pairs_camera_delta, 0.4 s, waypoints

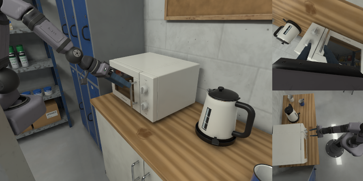R -57 -28 812, 73 43 53, -57 -4 82, 57. Camera 1437, -4 -90 -42

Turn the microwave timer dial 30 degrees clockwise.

position x=+35 y=+78 z=-3 rotation rx=+10.3 ry=+2.0 rz=-0.5 grip=+8
